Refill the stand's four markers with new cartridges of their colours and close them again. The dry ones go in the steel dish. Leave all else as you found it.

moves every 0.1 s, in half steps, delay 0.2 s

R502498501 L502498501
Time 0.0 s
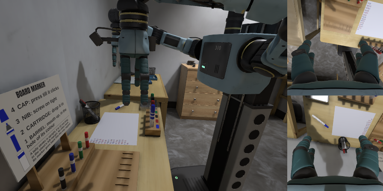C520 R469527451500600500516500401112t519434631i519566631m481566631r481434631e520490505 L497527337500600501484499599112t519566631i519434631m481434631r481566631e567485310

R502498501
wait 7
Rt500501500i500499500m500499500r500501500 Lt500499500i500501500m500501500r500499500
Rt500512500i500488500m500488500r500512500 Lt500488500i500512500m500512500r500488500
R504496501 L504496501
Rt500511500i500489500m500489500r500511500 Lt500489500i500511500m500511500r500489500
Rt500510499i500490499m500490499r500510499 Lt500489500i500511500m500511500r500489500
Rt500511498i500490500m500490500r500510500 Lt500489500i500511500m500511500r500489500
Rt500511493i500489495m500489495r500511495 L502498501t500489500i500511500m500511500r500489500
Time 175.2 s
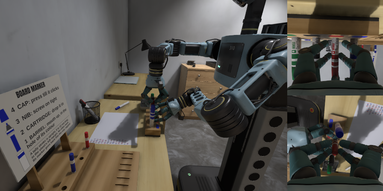C520 R518567414500600501408500461016t519484609i519516609m481514629r481485630e546506485 L520586418414550499501500400030t519523631i519477631m481485630r481515630e561545344

R514498514500398500500
hold
R503500503
hold
hold
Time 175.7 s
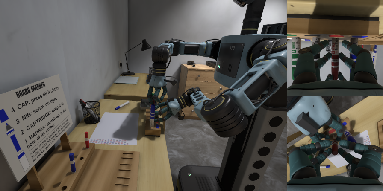C520 R520567416499600500450500413016t519484609i519516609m481514629r481485630e546506488 L520586418414550499501500400030t519523631i519477631m481485630r481515630e561545344

hold
Rm500509499r500491499
Rm500507498r500492499
Rr500493498
Rm500508500r500493500
Rm500504502r500498501 L502498501
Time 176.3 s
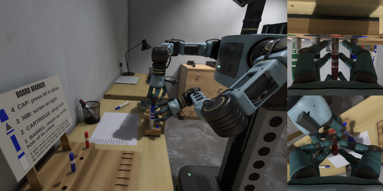C520 R520567416500600500451500413016t519484609i519516609m481518628r481481629e546506488 L520586418414550499501500400030t519523631i519477631m481485630r481515630e561545344

Rm500501503r500500502
hold
Rm500499502
Rr500501501
hold
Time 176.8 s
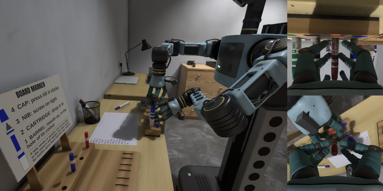C520 R520567416500600500451500413016t519484609i519516609m481523631r481477631e546506488 L520586418414550499501500400030t519523631i519477631m481485630r481515630e561545344

hold
R498498495500546500500
R493498491500592500500
R487496488498628499500e501494481 Le499500502
R482496491498642499500
R480496496498644499500
R478496500500646500500
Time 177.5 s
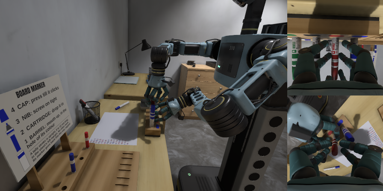C520 R519567415500600500416500446016t519484609i519516609m481523631r481478631e546505486 L520586418414550499501500400030t519523631i519477631m481485630r481515630e561545344

R477496504500646500500
R480498507500646500500
R480498512499646502500
R483498517500646500500
R486498520500646500500
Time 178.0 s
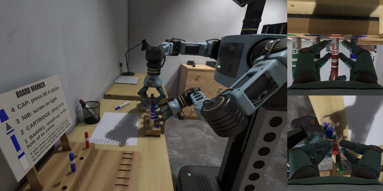C520 R515566415501600500406501535016t519484609i519516609m481523631r481478631e546505484 L520586418414550499501500400030t519523631i519477631m481485630r481515630e561545344

R491498522500646500500
R497500523502646501500
R501500524502646501500
R506500524501646498500
R510498523500646500500
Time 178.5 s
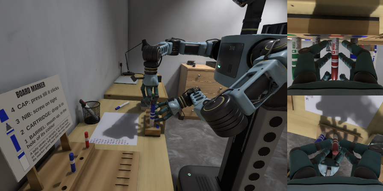C520 R511566418500600499482501598016t519484609i519516609m481523631r481478631e546505487 L520586418414550499501500400030t519523631i519477631m481485630r481515630e561545344

R515498521501646498500
R519498518501644498500
R522500515501644498500
R524500510501646498500
R526500506501646498500e502488512
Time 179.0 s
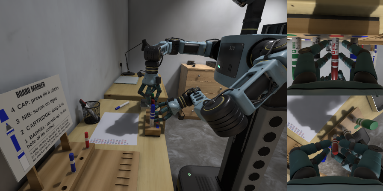C520 R514566423500600500581500558016t519484609i519516609m481523631r481478631e546504493 L520586418414550499501500400030t519523631i519477631m481485630r481515630e561545344

R526498500501646498500
R523498496501646498500
R523498492501646498500
R520498487500646500500
R517498483500646500500
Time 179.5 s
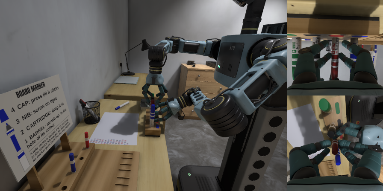C520 R518566423500600500592500460016t519484609i519516609m481523631r481478631e546501494 L520586418414550499501500400030t519523631i519477631m481485630r481515630e561545344

R514500480500646500500
R510500480501638498500
R506500485499600497500
R503498493498556499500
hold
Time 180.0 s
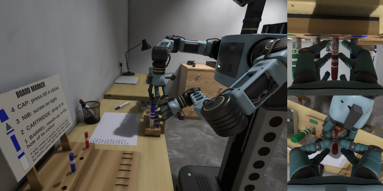C520 R521566420500600500524500403016t519484609i519516609m481523631r481478631e546501492 L520586418414550499501500400030t519523631i519477631m481485630r481515630e561545344

hold
hold
hold
Rm500492501r500510500
Rm500484495r500516495
Rm500484495r500516495
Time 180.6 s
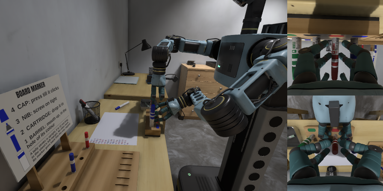C520 R521566419500600499499499400016t519484609i519516609m481523631r481478631e546500491 L520586418414550499501500400030t519523631i519477631m481485630r481515630e561545344

Rm500484494r500515494
Rm500485493r500515493
hold
hold
hold
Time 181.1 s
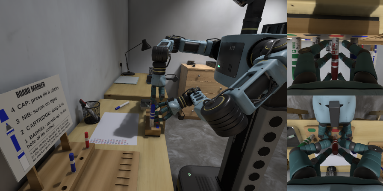C520 R521566419500600499499499400016t519484609i519516609m481515630r481486630e546501491 L520586418414550499501500400030t519523631i519477631m481485630r481515630e561545344

hold
R501498509500454500500m500485494
R500498515502410501500
R496498520502372501500
R492498520499358502500
R486498518499354502500
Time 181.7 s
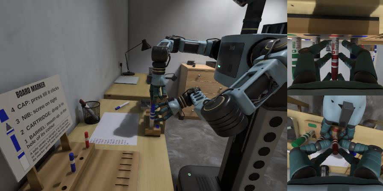C520 R521566420500600500528500404016t519484609i519516609m481515630r481486630e546501492 L520586418414550499501500400030t519523631i519477631m481485630r481515630e561545344

R483498515499354502500
R480498512499354502500
R480498507502354501500
R480498503501354503500
R479498498501354503500
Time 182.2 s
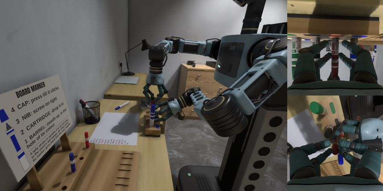C520 R517566423500600499596500473016t519484609i519516609m481515630r481486630e546502494 L520586418414550499501500400030t519523631i519477631m481485630r481515630e561545344

R480498492499354502500
R481498488499354502500
R484498485499354502500
R490498483499354502500
R496498479499354502500
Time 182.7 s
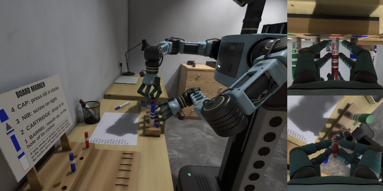C520 R513566422500600500572500569016t519484609i519516609m481515630r481486630e546504491 L520586418414550499501500400030t519523631i519477631m481485630r481515630e561545344

R498498478500354500500
R503498477500354500500
R507498477499354502500
R511498478499354502500
R516498483499354502500
